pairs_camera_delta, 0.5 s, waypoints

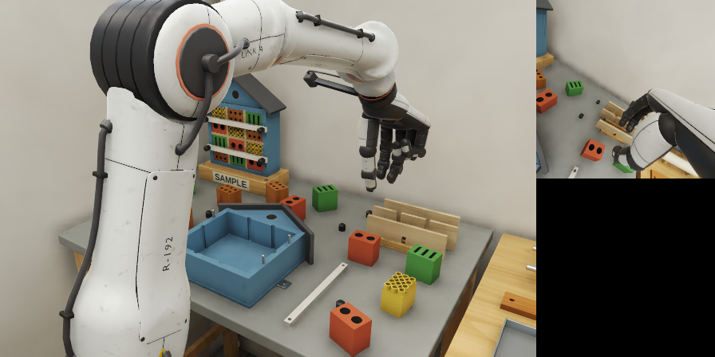R 227 -5 935, 1 92 38, 65 -30 70, 42, tips 21 32 177, 34 96 178, 9 94 178, -14 57 94, -30 55 85. Base. Camera 1384, -2 -92 -39

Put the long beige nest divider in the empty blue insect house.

position x=+51 y=-7 z=+38 rotation rx=+0.5 ry=+0.1 rz=-0.3 grip=-17 thumb thumb_x=+0 thumb_y=+12 thumb_z=-1 index index_x=+0 index_y=-8 index_z=-1 middle middle_x=+0 middle_y=-5 middle_z=-1 ring ring_x=+0 ring_y=+0 ring_z=-2 little little_x=+0 little_y=+0 little_z=-1 | base forward=-1 left=-1 turn_left=+0.0
